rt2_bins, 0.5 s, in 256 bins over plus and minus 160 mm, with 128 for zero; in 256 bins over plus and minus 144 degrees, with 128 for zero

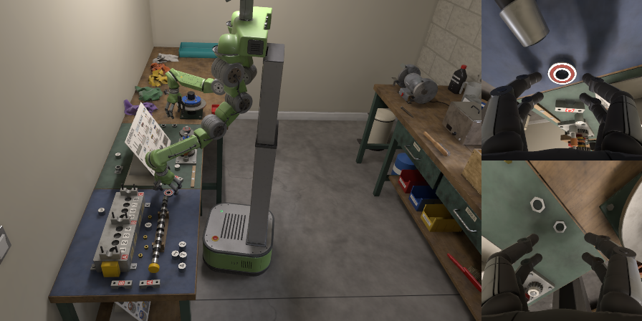R 473 -284 902, 0 0 -100, -50 -86 0, 71, tips 19 -43 146, 18 43 147, -18 43 147, -18 -42 147. L 338 352 834, -9 -34 -94, 97 -26 0, 63, tips 19 39 147, 18 -39 147, -18 -39 146, -18 39 147. Base. Camera -120 1704 2023, 7 -81 -58, -99 -11 5

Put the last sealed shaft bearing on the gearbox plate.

0 128 128 128 128 128 128 113 128 128 128 128 128 128 128 128 128 128 128 128 128 128 121 128 128 128 127 128 128 128 128 128 128 128 128 128 128 128 128 128 128 128
